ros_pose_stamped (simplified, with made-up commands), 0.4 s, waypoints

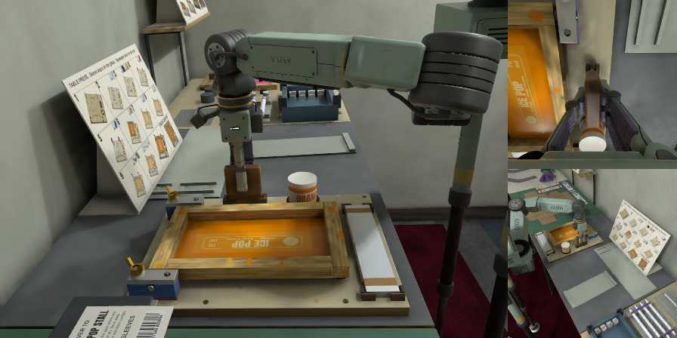R 631 131 80, 0 0 -100, 0 -100 0, 19. Base. Camera 529 888 454, 9 -90 -42, -100 -7 -7
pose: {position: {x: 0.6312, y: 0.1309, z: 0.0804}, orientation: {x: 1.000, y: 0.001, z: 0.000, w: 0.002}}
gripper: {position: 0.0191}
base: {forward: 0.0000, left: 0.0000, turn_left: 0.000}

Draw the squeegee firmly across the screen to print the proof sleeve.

pose: {position: {x: 0.6312, y: 0.1310, z: 0.0802}, orientation: {x: 1.000, y: 0.001, z: 0.000, w: 0.002}}
gripper: {position: 0.0377}
